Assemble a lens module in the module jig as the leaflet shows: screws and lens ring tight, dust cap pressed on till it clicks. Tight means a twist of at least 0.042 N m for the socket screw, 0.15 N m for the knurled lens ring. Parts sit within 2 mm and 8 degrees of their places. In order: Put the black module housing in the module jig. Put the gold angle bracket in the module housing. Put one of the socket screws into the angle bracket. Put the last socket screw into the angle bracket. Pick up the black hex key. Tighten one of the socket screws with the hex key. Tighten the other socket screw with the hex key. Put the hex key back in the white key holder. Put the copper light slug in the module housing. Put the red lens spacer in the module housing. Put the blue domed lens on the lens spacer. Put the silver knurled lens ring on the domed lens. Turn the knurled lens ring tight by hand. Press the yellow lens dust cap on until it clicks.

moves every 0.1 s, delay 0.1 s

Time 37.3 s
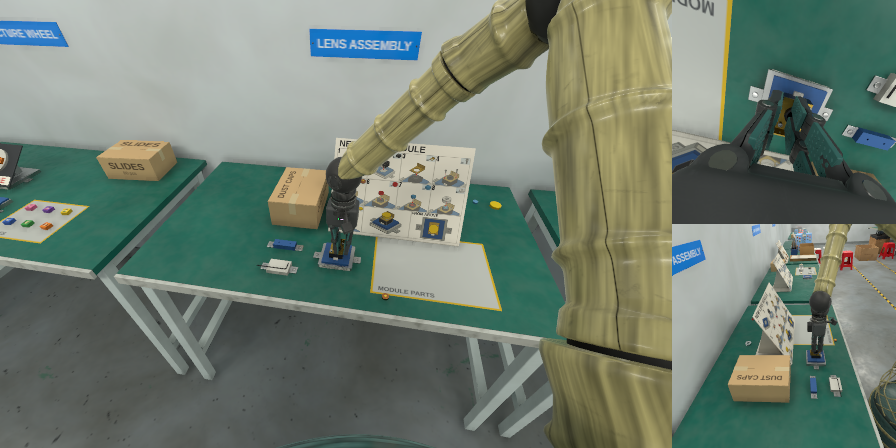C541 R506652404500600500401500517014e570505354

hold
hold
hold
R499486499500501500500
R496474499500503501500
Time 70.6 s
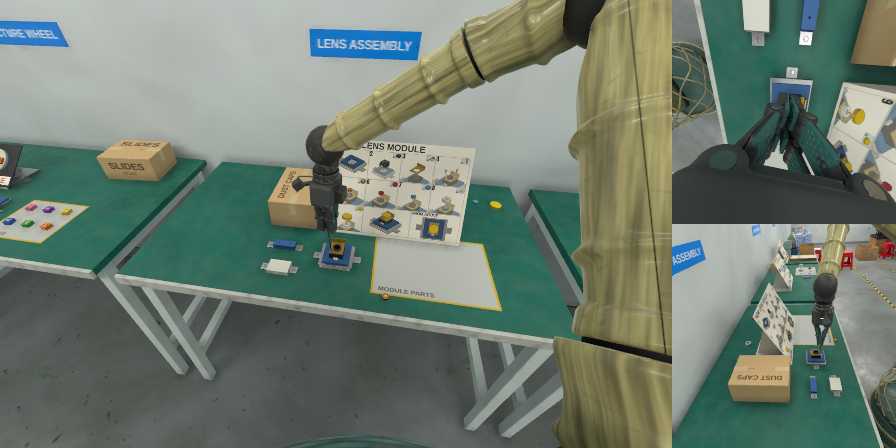C541 R496633404499600500557501582002e577503352

R504500503500555499500e472479489
R504500502500555499500e470479488
R505500501500555500500e468479487
R505500500500556500500e467480486
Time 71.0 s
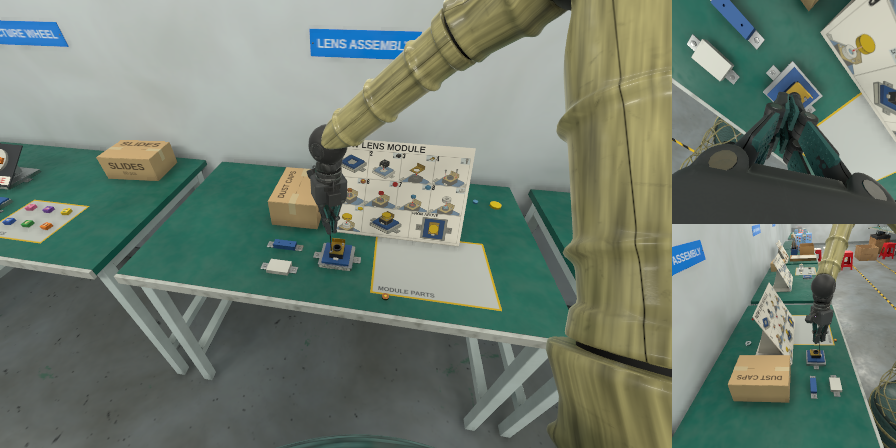C541 R498633405500600500599500512002e564494346

R505500499500556499500e465482486
R504501498500555499500
R503501497500555500500
R503501496500555500500
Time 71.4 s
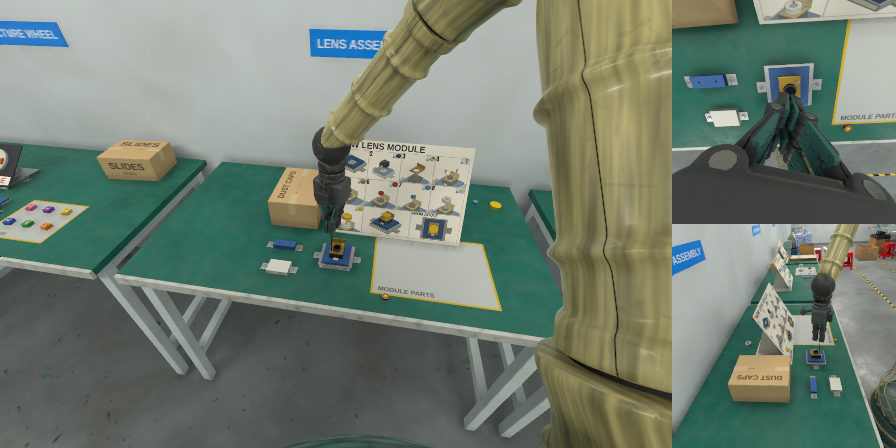C541 R500633405500600500575500434002e548486340

R503501495500555500500e462490484
R501501495499555500500e463493485
R500501495499555500500e461495485
R499501495500555500500e459496484
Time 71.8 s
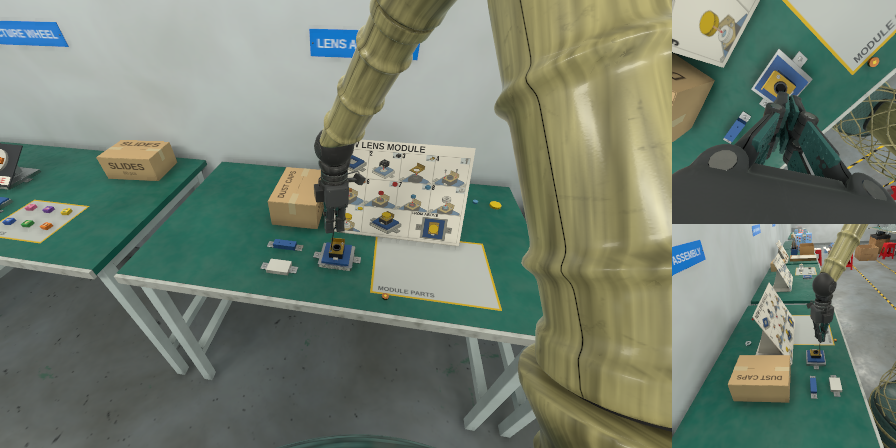C541 R501633403500600500511500401002e535483334

R498501495500555499500e458498484
R497501495500555500500
R497501496500555500500
R496501497500551500500
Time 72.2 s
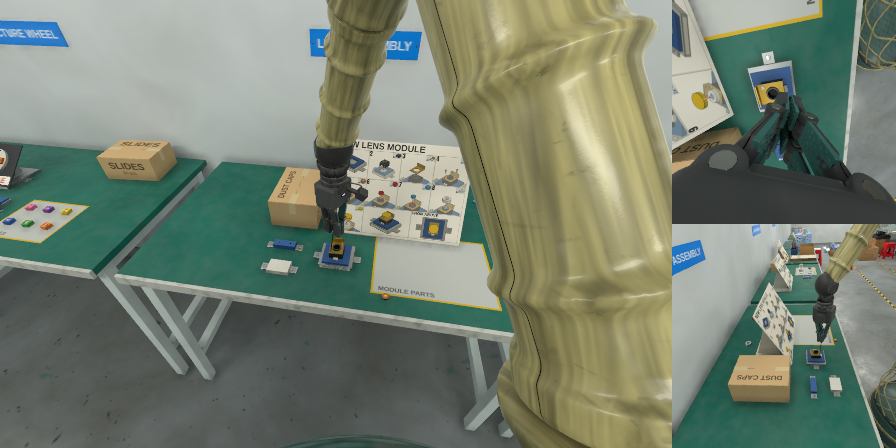C541 R500633401500600500426500433002e512482325

R495501498500546500500e465507488
R496501499500534500500e481504494
R499501500500516500500e495502499
hold
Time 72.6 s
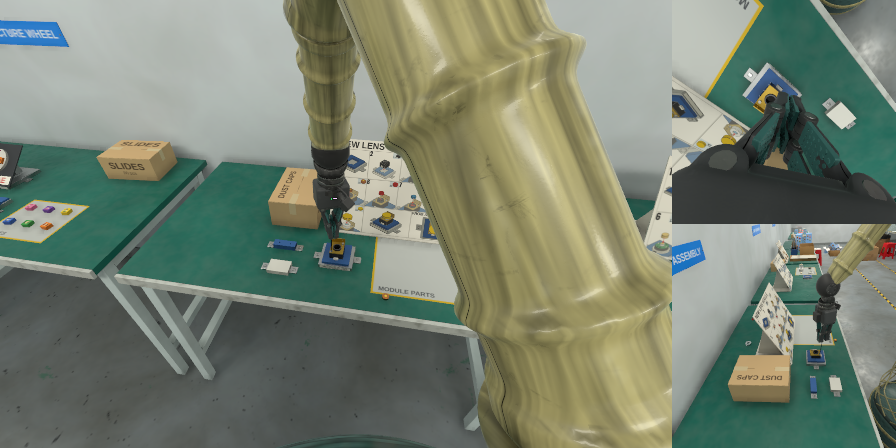C541 R499633400500600500403500477002e503484322

R500501500
hold
R499501500501499500514
hold
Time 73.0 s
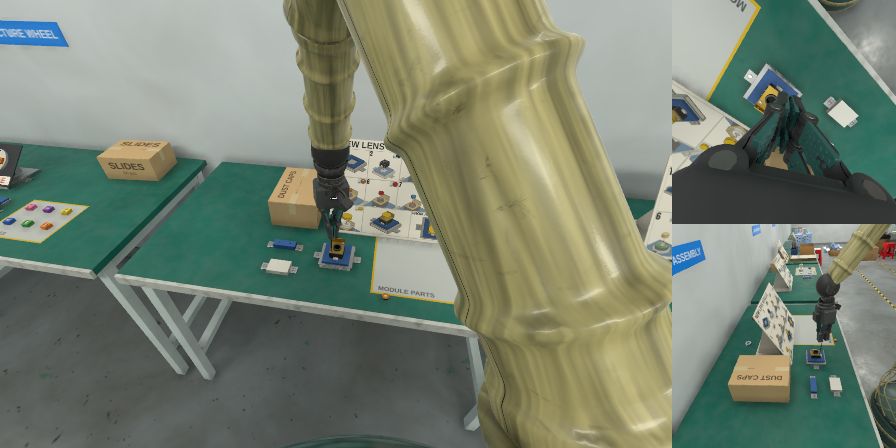C541 R499633400500600500403500477007e503484322

hold
R500500499
R500497499500493500522
R500493500500479500500
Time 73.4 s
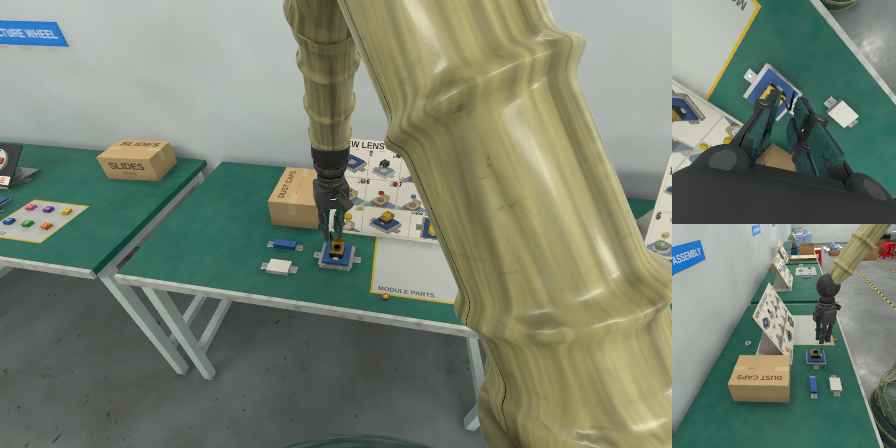C541 R499633400500600500404500473032e504483322

R500490500500464500514
R500490499500452500500e539488507
R500491499500446500500e546490510
R501494500501444500500e545494512
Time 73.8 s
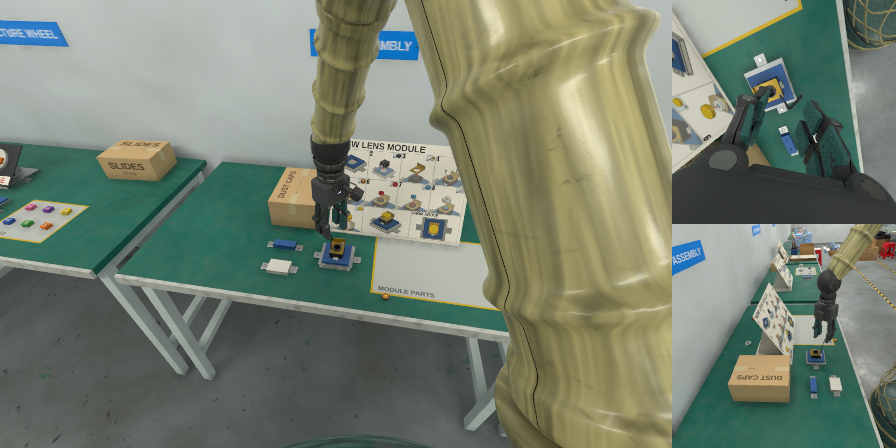C541 R499629400500600501442501419046e519479324

R500497500501444500500e543497513
R500498499500444500500
R500499499500444500500
R500500499501443499500e543506515
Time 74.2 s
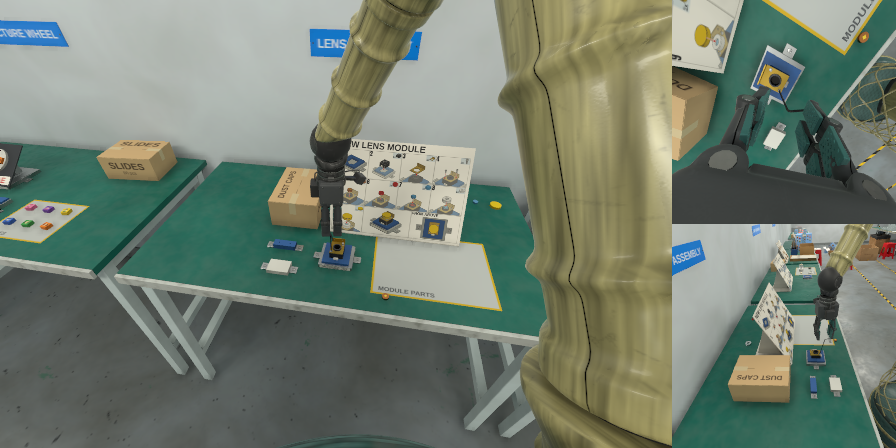C541 R499628400500600501513501401046e533478329

R500500499501443499500
R500500499501444499500
R500500499501444499500e542512515
R500500499501444499500
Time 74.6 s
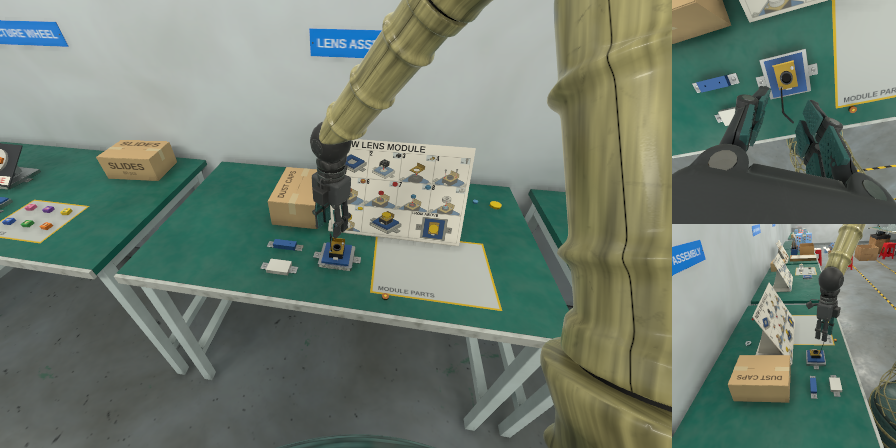C541 R499628399500600503589502455046e556483337

R500500499501444499500
R500500499501444499500e540520515
R499499499501444498500
R500500499501444498500e535523514
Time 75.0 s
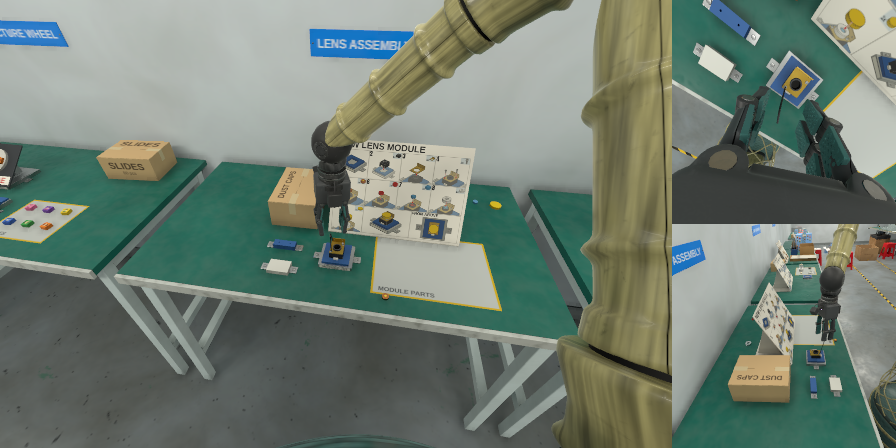C541 R499628399499600504592499538046e572491343

R500500499501444498500
R500501499501444498500e531524512
R499500499501443498500
R499500500502443498500e525523510
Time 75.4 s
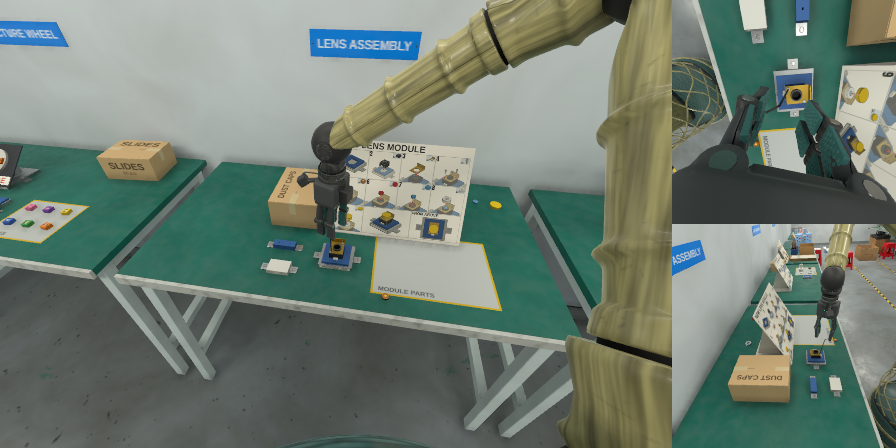C541 R499628399499600505531496595046e586501348

R500500500502444497500
R500500499502446497500e520521508
R499500498501447497500
R500500499501446497500e516519506
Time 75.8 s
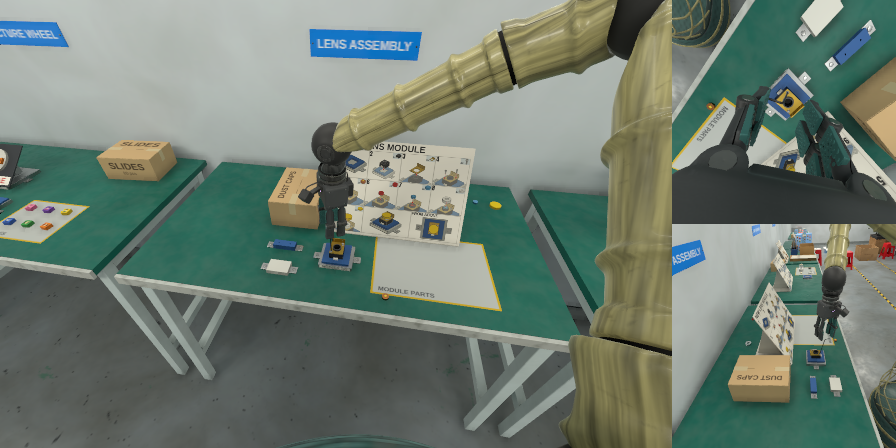C541 R499628398499600506450494587046e594510352

R500500499501446497500
R500500499502446497500e515517504
R499500499502447497500
R500500499501448496500e511515504
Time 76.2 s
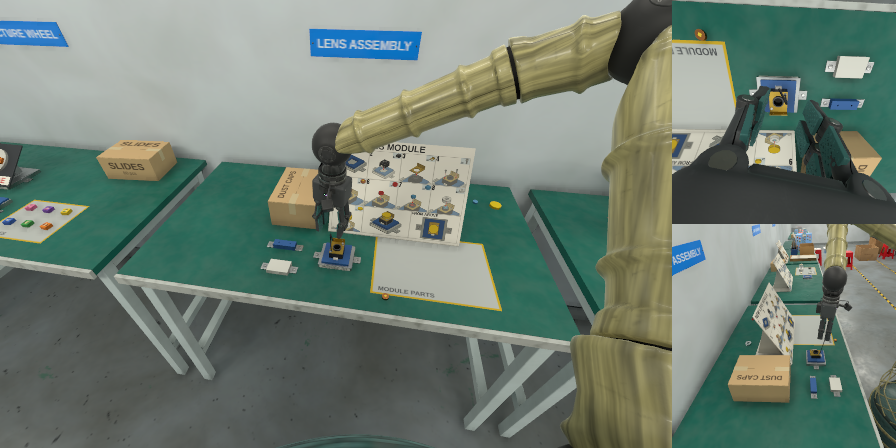C541 R499628398498600507403497523046e600517354

R500500499501452496500
R500500499501470498500
hold
hold
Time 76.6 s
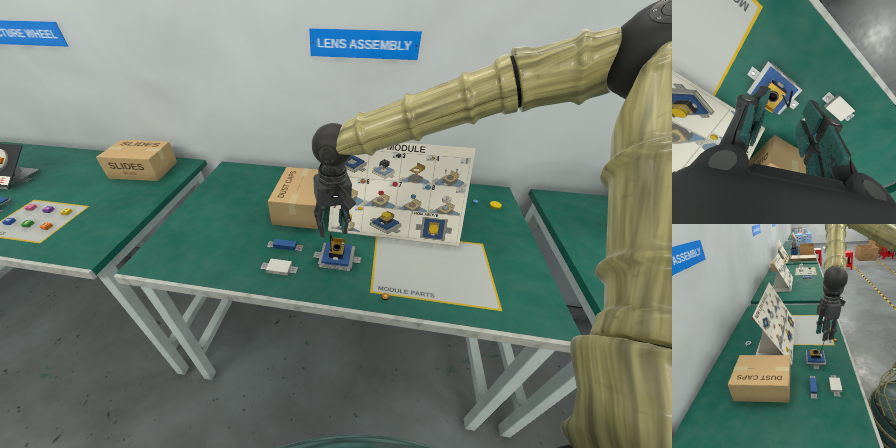C541 R499628398498600508403500477046e602521354

R499500500500500500500
hold
hold
R500499500
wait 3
R498506499501498497494
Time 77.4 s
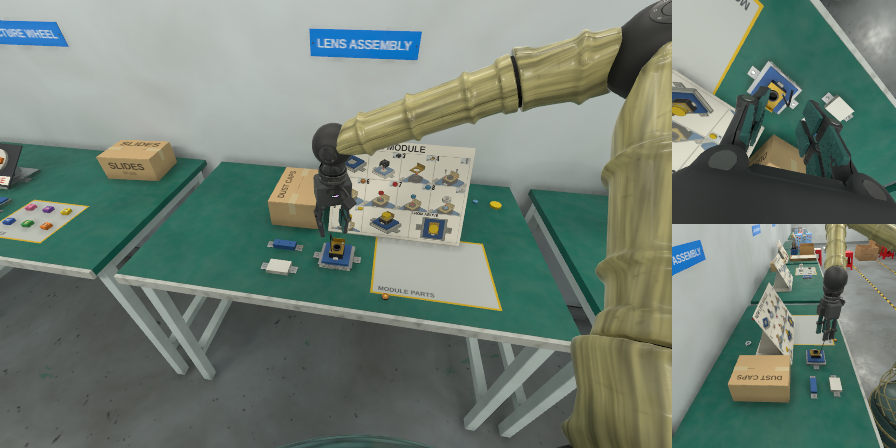C541 R499628398498600508403500477046e602520354

R496512498502496495487
R495512498502497496500e487501506
R497508498502498497493e492502504
R500504499e496501502
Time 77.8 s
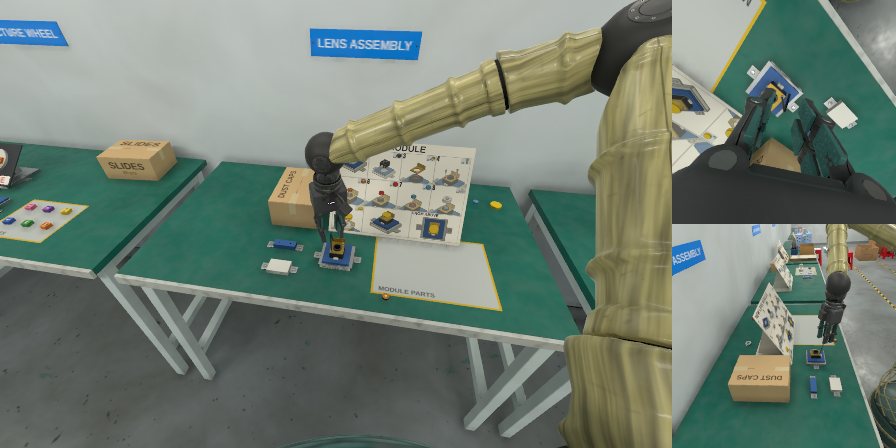C541 R498632397504599510404507472025e597520357

R500502500
hold
hold
R500500500500500500475
